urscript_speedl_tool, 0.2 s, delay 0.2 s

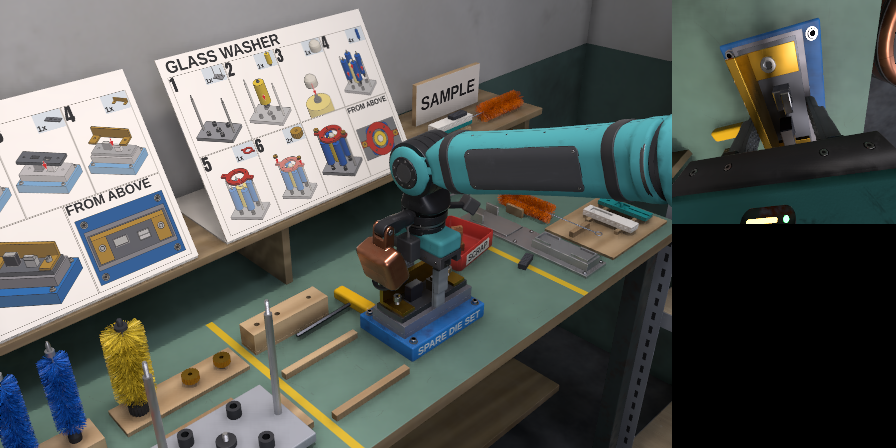R 114 684 964, 0 100 0, 65 0 -76, 56. Camera 749, -2 50 87, 100 4 0

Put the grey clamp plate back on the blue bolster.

speedl(in_tool([0.000, 0.000, 0.000, 0.00, 0.00, 0.00]), a=5)
rq_move(98)
